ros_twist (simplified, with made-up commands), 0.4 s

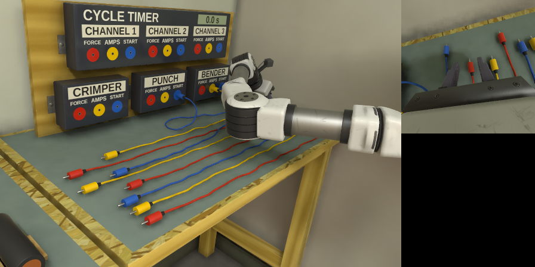R 633 -513 56, -29 -71 -65, -93 37 1, 42. Base. Camera 474 673 378, 29 -88 -38, -93 -35 9

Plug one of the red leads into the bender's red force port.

twist: {linear: {x: -0.005, y: 0.000, z: -0.047}, angular: {x: 0.02, y: -0.01, z: -0.02}}
gripper: {position: 0.028}
cmd_vel: {linear: {x: 0.000, y: 0.000}, angular: {z: 0.000}}
